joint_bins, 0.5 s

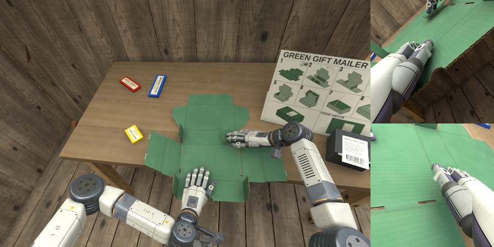R joints 72 39 -69 52 112 -72 -50, 662 -259 797, -16 17 -97, 53 85 6, 30, tips 55 104 75, 26 143 98, 8 156 98, -18 145 97, -40 123 85. L joints 69 8 -102 110 8 -95 101, 482 -90 753, 36 -4 -93, -93 8 -36, 30, tips 56 -104 75, 27 -143 95, 5 -154 101, -17 -144 96, -40 -123 85. Torso joints 563. Base. Camera 257 -142 1533, 58 18 -80, 16 -98 -10

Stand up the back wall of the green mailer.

148 129 137 111 143 91 142 79 128 128 128 128 128 128 127 128 129 128 128 128 128 128 128 152 131 154 137 164 133 100 67 128 128 128 128 126 126 125 119 122 128 127 128 128 128 128 128 128 128 128
